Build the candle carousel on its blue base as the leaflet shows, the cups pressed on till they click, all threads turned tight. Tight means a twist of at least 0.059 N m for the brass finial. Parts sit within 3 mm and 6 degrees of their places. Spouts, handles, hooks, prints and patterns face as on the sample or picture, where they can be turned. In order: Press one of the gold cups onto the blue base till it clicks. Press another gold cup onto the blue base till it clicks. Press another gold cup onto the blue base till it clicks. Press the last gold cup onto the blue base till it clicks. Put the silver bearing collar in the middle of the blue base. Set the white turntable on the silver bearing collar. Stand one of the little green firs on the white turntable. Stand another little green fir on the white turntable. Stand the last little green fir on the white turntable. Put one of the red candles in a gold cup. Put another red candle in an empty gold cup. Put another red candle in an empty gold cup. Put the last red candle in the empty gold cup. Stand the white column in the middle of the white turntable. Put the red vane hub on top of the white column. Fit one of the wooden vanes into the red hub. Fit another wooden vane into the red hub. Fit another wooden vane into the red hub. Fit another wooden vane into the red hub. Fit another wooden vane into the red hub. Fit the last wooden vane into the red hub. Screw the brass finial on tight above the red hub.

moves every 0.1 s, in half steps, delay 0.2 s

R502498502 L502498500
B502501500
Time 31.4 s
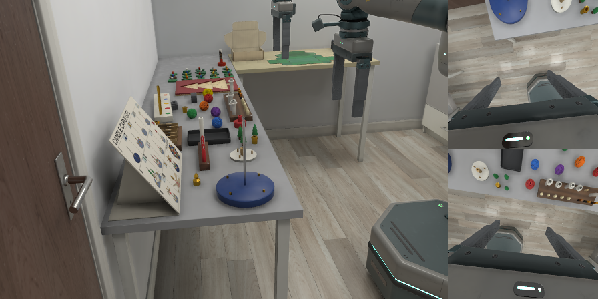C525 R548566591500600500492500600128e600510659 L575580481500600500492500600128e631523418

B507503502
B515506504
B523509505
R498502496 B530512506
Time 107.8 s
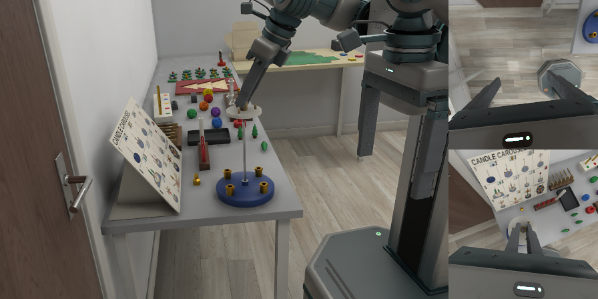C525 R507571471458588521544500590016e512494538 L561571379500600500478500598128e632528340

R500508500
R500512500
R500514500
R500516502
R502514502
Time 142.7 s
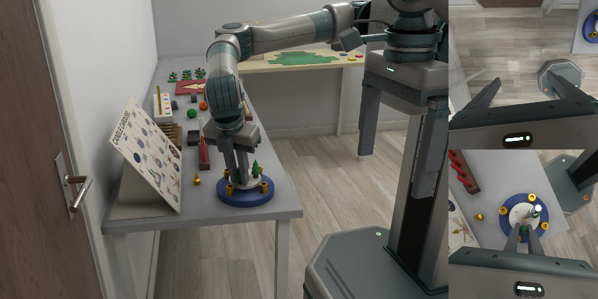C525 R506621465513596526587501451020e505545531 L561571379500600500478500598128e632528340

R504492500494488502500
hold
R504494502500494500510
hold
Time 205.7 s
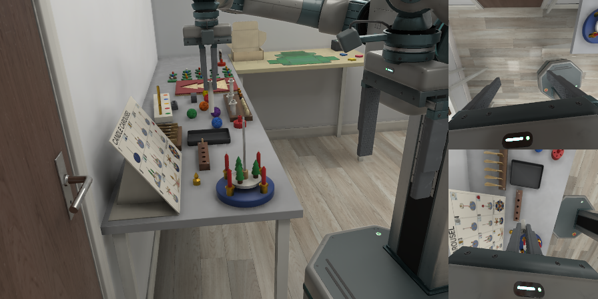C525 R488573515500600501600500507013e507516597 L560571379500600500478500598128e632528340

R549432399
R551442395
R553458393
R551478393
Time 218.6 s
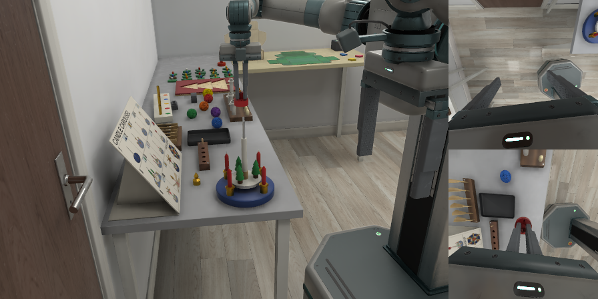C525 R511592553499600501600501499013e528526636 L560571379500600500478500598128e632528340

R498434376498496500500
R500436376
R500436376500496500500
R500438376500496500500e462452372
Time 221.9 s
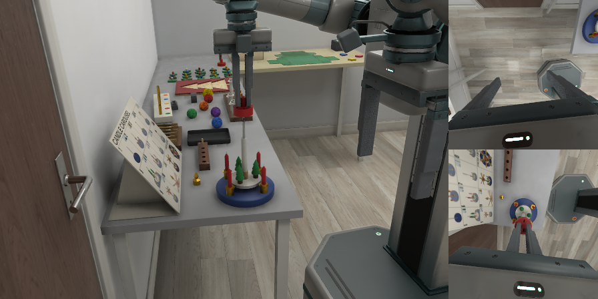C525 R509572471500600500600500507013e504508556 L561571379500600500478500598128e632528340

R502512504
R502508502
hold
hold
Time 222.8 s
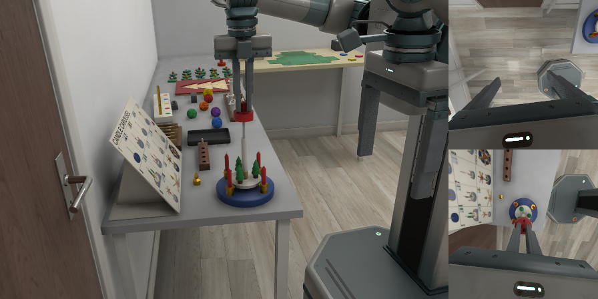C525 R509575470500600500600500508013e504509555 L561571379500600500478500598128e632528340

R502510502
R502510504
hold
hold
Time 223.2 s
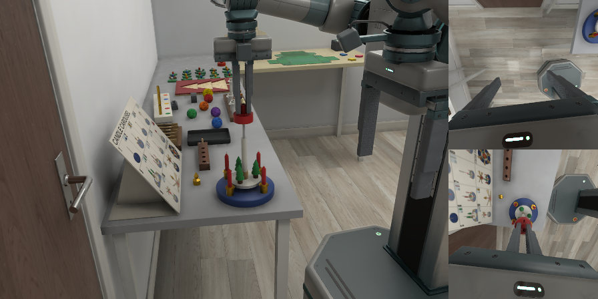C525 R509576470500600500600500508013e504509555 L560571379500600500478500598128e632528340

hold
R502500502
hold
hold
hold
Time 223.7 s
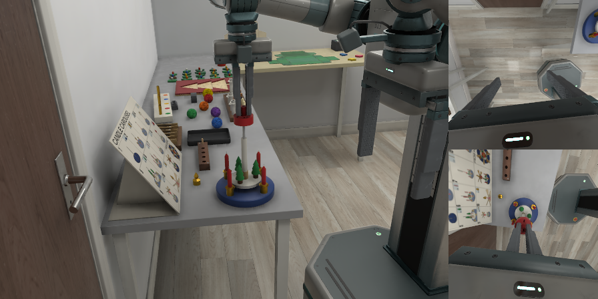C525 R509577470500600500600500508013e503510556 L561571379500600500478500598128e632528340

R502518502
R502536504
R500546504
R500542504
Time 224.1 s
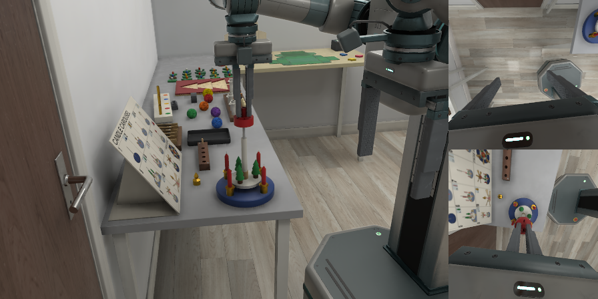C525 R509579470500600500600500508013e503510555 L561571379500600500478500598128e632528340

R502534502
R502526502
R502516502
hold
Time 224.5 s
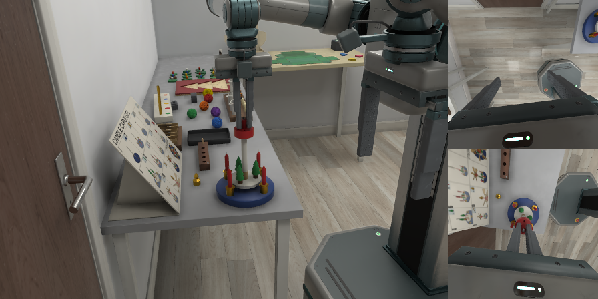C525 R509586470500600500600500508013e502515555 L560571379500600500478500598128e632528340

hold
R502500502500500500512
R502498502
hold
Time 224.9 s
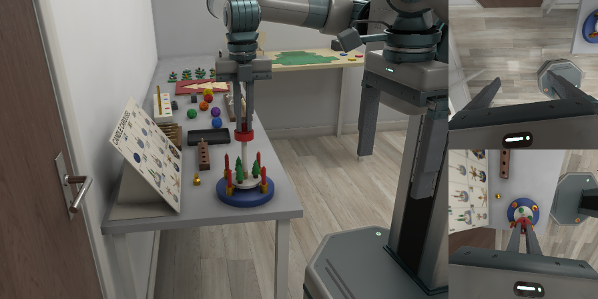C525 R509588470500600500600500508018e502516555 L561571379500600500478500598128e632528340

hold
hold
hold
hold
hold
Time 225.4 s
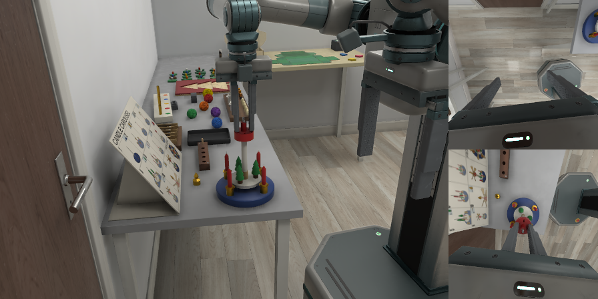C525 R509588470500600500600500508025e502516555 L561571379500600500478500598128e632528340

R502482502
R502464502
R502446502
R498440506500498500500
R483448525500488500500
R466464548500476498500
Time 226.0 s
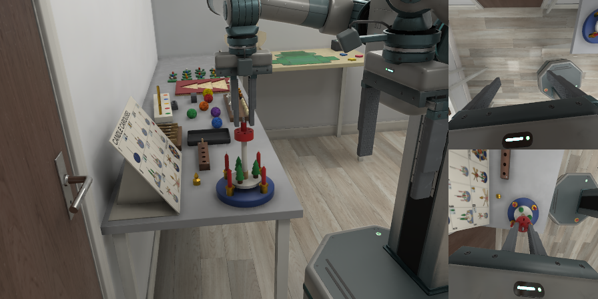C525 R509583470500600500600500508025e503514555 L560571379500600500478500598128e632528340

R449474569500464498500
R440480581500458498500
R438488585500454498500
R438498585500452498492
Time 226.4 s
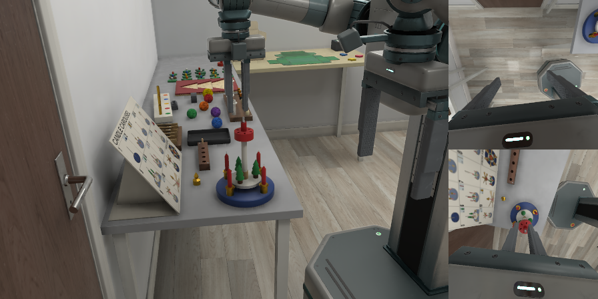C525 R504576476500600500598500519025e503511562 L561571379500600500478500598128e632528340

R440512583500452498500e502520572
R440522583500454498500e501528566
R440532583500454500500e503530564
R440538583500454500500
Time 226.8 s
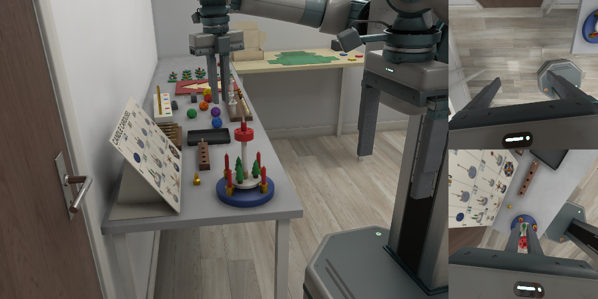C525 R493575490502600500589499545017e503514575 L561571379500600500478500598128e632528340

R440544583500452500500
R442546581500452498497
R442546581500452498500
R442546581500454498500
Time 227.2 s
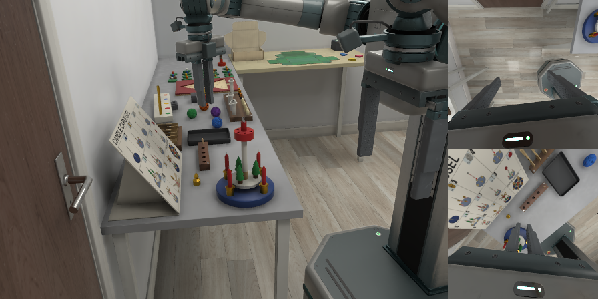C525 R483582504502600500573498568017e503520586 L561571379500600500478500598128e632528340

R442548581498454500500
R442550579498454500500
R444554577498452500500
R448560573498452500500
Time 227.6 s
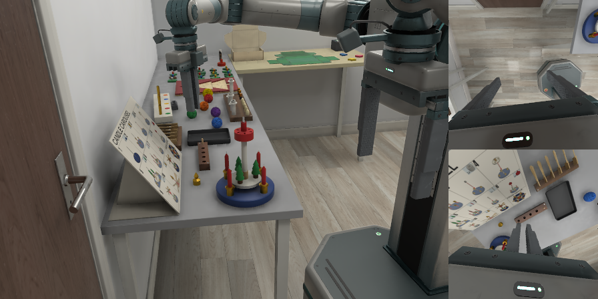C525 R473590518504600500552498585014e505527595 L560571379500600500478500598128e632528340

R449564571498452500500
R449568569498454500500
R451570567500454498500
R455568562500456498500
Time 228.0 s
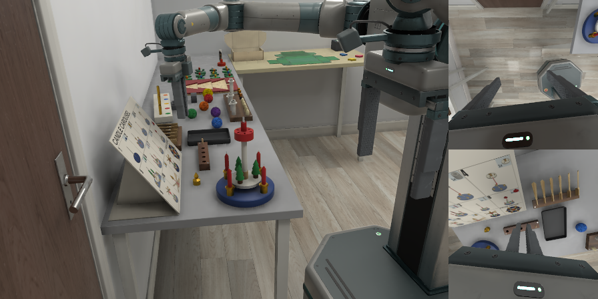C525 R463600530505600500526499597014e507533602 L560571379500600500478500598128e632528340

R463560554498460500500
R470550544498468500500
R483540527
R491532514500490502500
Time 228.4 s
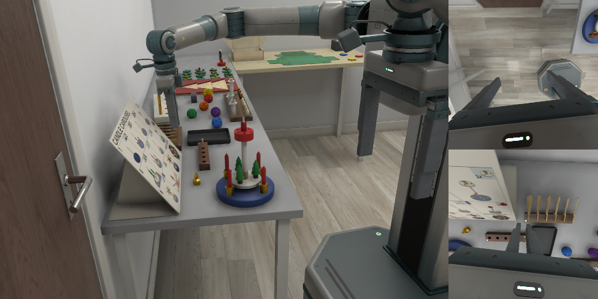C525 R455612541506600500500500600014e508539604 L560571379500600500478500598128e632528340

R496520506
hold
hold
hold
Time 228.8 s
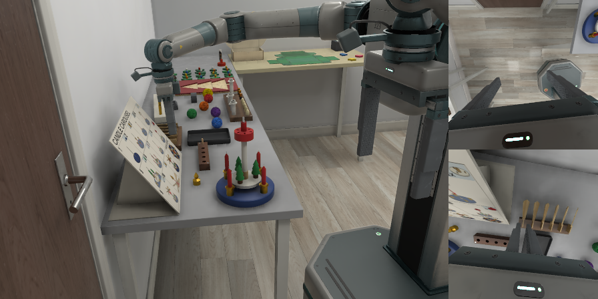C525 R453618544506600501491500600014e508543605 L560571379500600500478500598128e632528340

hold
hold
R502498500
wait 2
R502518498e498506492
R502538498e498514490
R504546500
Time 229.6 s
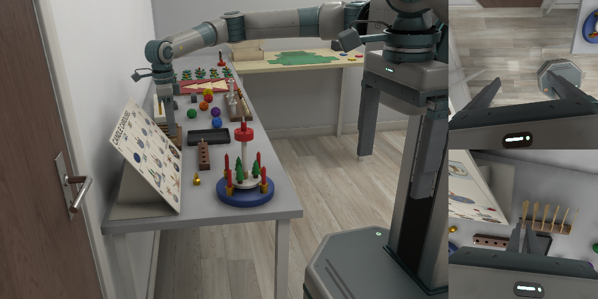C525 R453618544505600501491500600014e508543605 L560571379500600500478500598128e632528340

R502540500
R502524502
R502514502
hold
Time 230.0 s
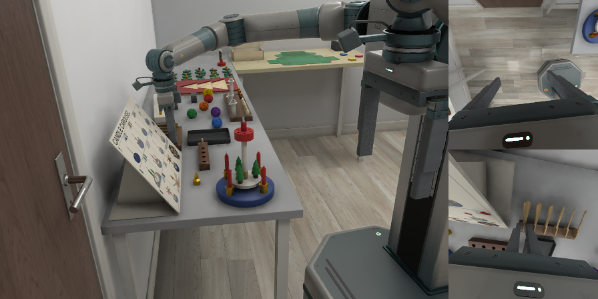C525 R453626544505600501491500600014e508545604 L560571379500600500478500598128e632528340

hold
hold
R500498502500502500486
hold
hold
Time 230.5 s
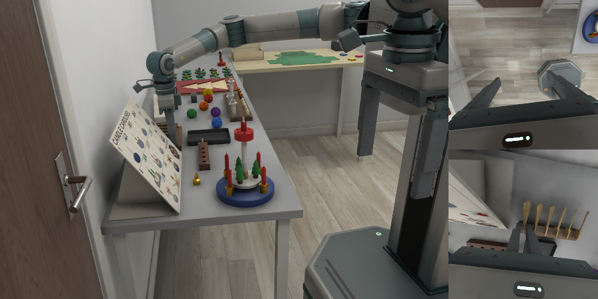C525 R453627544505600501491500600014e508546604 L560571379500600500478500598128e632528340

hold
hold
hold
R500480500
R500462500
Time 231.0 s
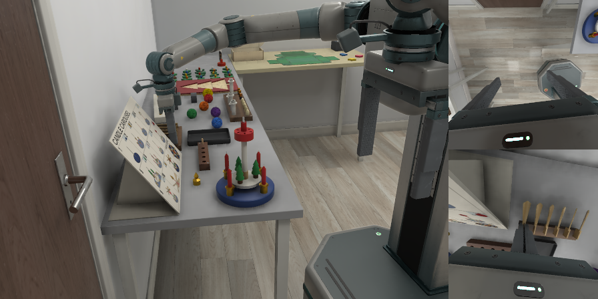C525 R453627544506600501492500600002e508546604 L560571379500600500478500598128e632528340

R498442500
R502432500
R520424503500494500500
R542418504500490500500
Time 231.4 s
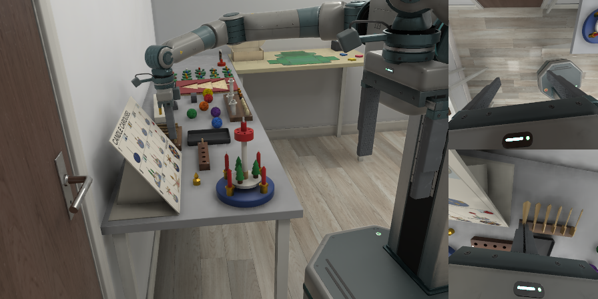C525 R452621544505600501492500600002e508544604 L560571379500600500478500598128e632528340

R562410499498486500500
R574404488498484500500
R576404466498482500500
R575412444500480500500
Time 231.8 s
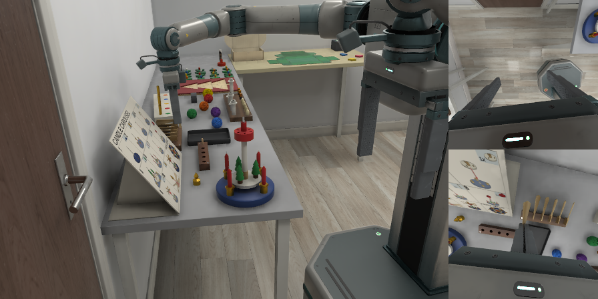C525 R459607544504600501486500599002e509537609 L560571379500600500478500598128e632528340

R568424421500480500500e486460465
R561434405500482500500e479460445
R555442395498482500500
R551448389498484502500
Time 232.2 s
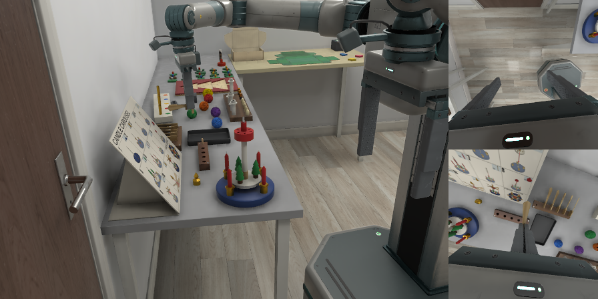C525 R471592533503600501475500597002e510530609 L561571379500600500478500598128e632528340

R551450389498484502500
R551450389498484502500
R551450389500482502500
R548452387498482502500e485464401
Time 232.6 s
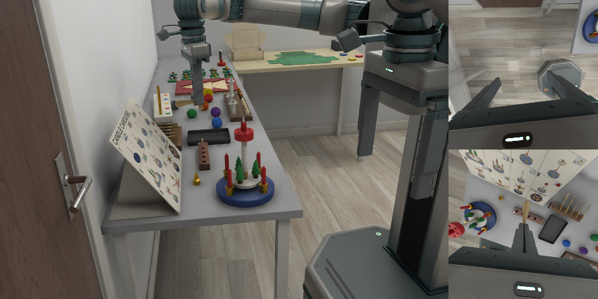C525 R480583514502600500466500594002e505524596 L560571379500600500478500598128e632528340

R550456387498482502500
R554464387498484500500
R561480389498484500500
R565498391498482502500
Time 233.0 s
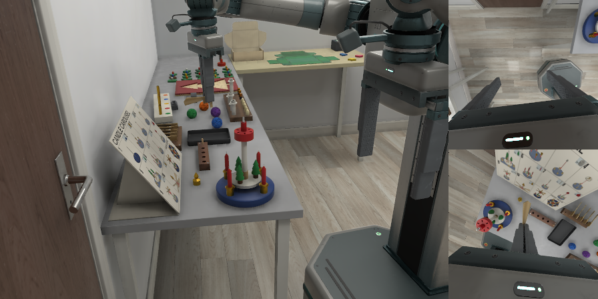C525 R488576495501600501456500590002e503518580 L561571379500600500478500598128e632528340

R565516399498482502500
R562526409498484502500
R551528429498488500500
R536524452500492500500
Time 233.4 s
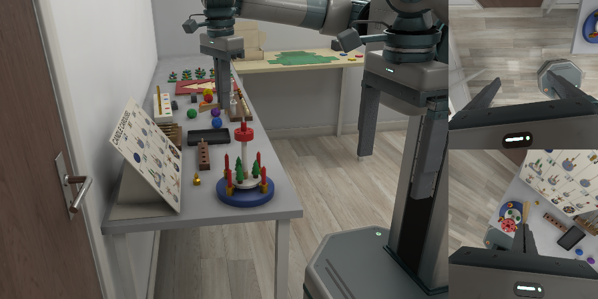C525 R498576476500600500447500585002e502517562 L561571379500600500478500598128e632528340

R521518475
R511514489
R506512498498500502500
R504508500
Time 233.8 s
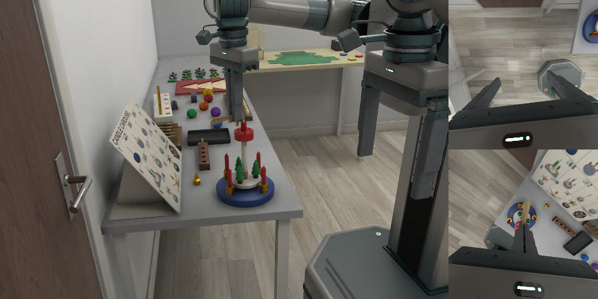C525 R504580468500600501443500582002e502519552 L561571379500600500478500598128e632528340

R502504502
R502502502
hold
hold
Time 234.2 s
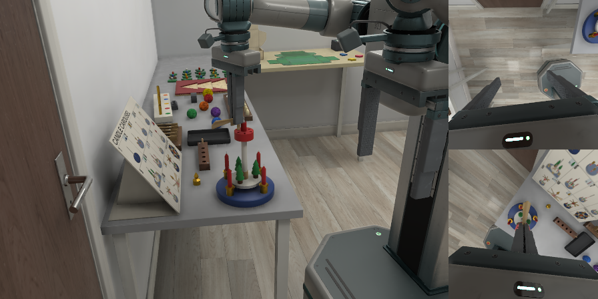C525 R504582467499600500443500582002e502520552 L560571379500600500478500598128e632528340

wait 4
R500498504
hold
hold
hold
R502500502500500498500
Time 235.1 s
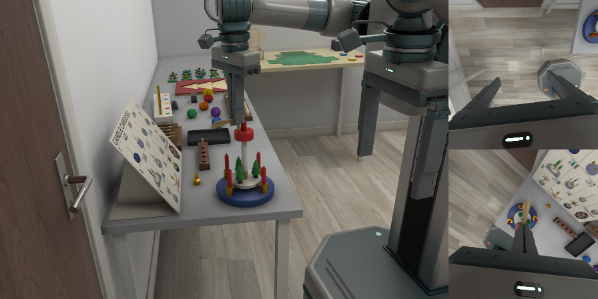C525 R504582467499600500443500582002e502520552 L561571379500600500478500598128e632528340

R500504502
R500508502
R500510502
R500510502
R502510502
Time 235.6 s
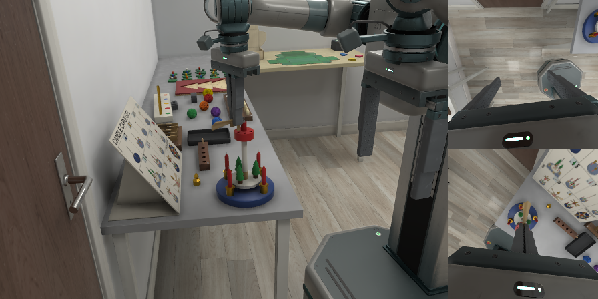C525 R504583467500600500443500582002e502521552 L561571379500600500478500598128e632528340

hold
hold
hold
hold
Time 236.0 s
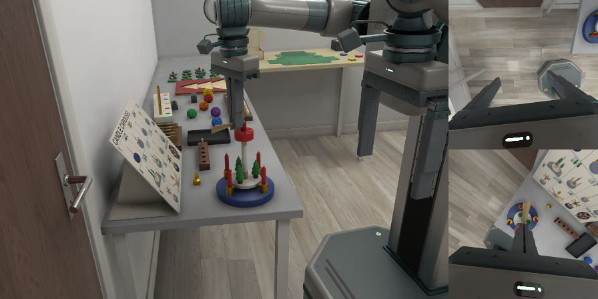C525 R504584467500600500443500582002e501522552 L561571379500600500478500598128e632528340

hold
R500510502502500498500
R500520502
R500528502502500496500
R502528502
R502520504
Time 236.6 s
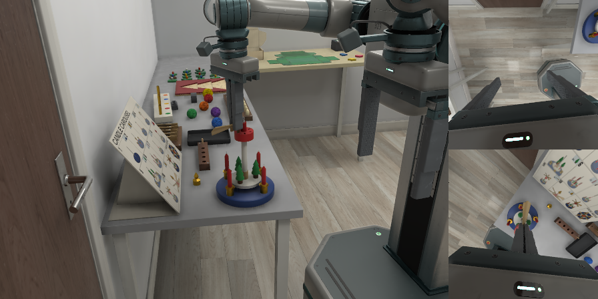C525 R504586467501600501443500582002e501523552 L561571379500600500478500598128e632528340

hold
hold
R502508504500502500508
R502500504500502500510
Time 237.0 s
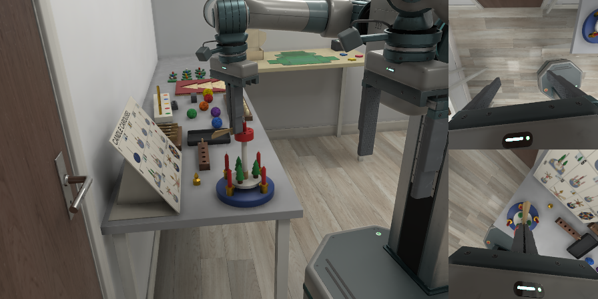C525 R504587467502600501443500582002e501524552 L561571379500600500478500598128e632528340

R502496504500500500508
R500490502500500500500
hold
hold
